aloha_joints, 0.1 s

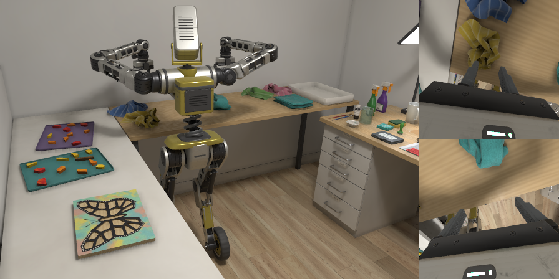R joints -8 110 27 121 -64 95 -142, 320 -338 257, 0 0 -100, 0 -100 0, 110. L joints 107 40 -86 106 105 -100 80, 411 144 247, 3 0 -100, 21 -98 0, 45. Torso joints 393. Base. Camera -1632 554 750, 85 -35 -39, -37 -93 1
[1.869, 0.697, -1.508, 1.844, 1.837, -1.741, 1.393, 0.41, -0.135, 1.918, 0.463, 2.104, -1.112, 1.653, -2.483, 1.00, 0.393, 0.000, 0.000, 0.000]

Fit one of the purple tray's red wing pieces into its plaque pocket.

[1.861, 0.873, -1.559, 1.901, 1.780, -1.716, 1.371, 0.41, -0.136, 1.920, 0.464, 2.104, -1.112, 1.653, -2.482, 1.00, 0.393, 0.000, 0.000, 0.000]
